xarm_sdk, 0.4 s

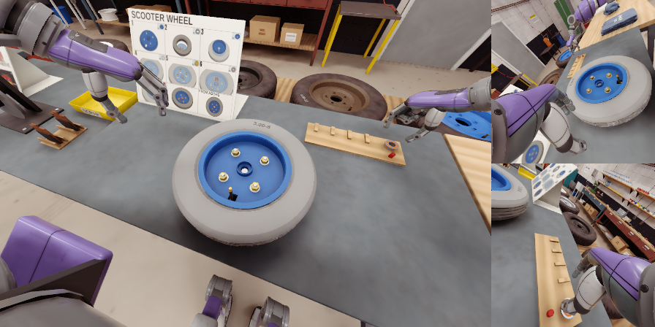R 645 -272 88, 0 0 -100, 64 77 0, 31, tips 15 15 124, 15 78 126, 6 43 74, -10 40 66. L 373 317 197, 0 0 -100, -65 76 0, 60, tips 15 -9 124, 21 -85 125, 4 -84 125, -12 -85 122. Base. Head 19 55. Camera 179 24 410, 55 19 -81, 33 -94 0
right.set_servo_cartesian([644.6, -272.1, 88.3, 179.8, -0.1, 140.0])
right.set_gripper_position(274)
right.move_thumb(15.3, 15.0, 124.3)
right.move_index(15.2, 78.4, 125.6)
right.move_middle(6.0, 43.3, 74.0)
right.move_ring(-9.8, 40.2, 66.3)
left.set_servo_cartesian([373.2, 316.8, 196.7, -180.0, 0.0, -139.8])
left.set_gripper_position(532)
left.move_thumb(15.2, -9.3, 124.1)
left.move_index(21.0, -84.5, 125.0)
left.move_middle(3.9, -84.4, 125.2)
left.move_ring(-12.5, -84.6, 121.7)
base.move(0.0, 0.0, 0.0)
head.move(19.1, 54.5)

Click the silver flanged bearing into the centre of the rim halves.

right.set_servo_cartesian([664.1, -300.6, 52.2, 179.9, 0.3, 139.9])
right.set_gripper_position(277)
right.move_thumb(15.3, 14.2, 124.0)
right.move_index(15.6, 78.5, 125.7)
right.move_middle(5.9, 43.5, 73.9)
right.move_ring(-9.8, 40.2, 66.0)
left.set_servo_cartesian([373.5, 317.1, 197.3, -180.0, 0.0, -139.8])
left.set_gripper_position(533)
left.move_thumb(15.2, -9.2, 124.0)
left.move_index(21.0, -84.7, 125.0)
left.move_middle(3.9, -84.5, 125.2)
left.move_ring(-12.5, -84.1, 121.7)
base.move(0.0, 0.1, 0.0)
